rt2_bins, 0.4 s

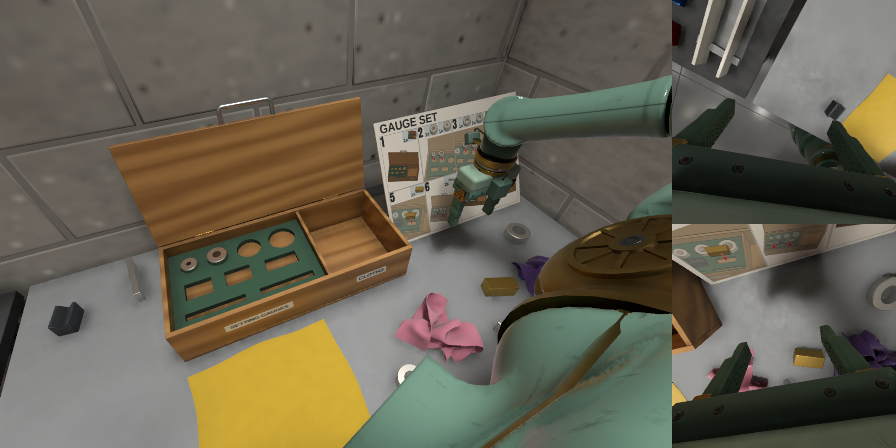R 285 -599 144, 1 0 -100, -33 -95 -1, 82. L 377 300 280, -1 0 -100, 0 -100 0, 110. Base. Head -42 45. Camera 109 -55 608, 53 -47 -71, -67 -74 0

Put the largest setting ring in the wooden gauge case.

0 102 65 113 128 128 128 64 128 128 128 128 128 128 0 128 128 128 128 128
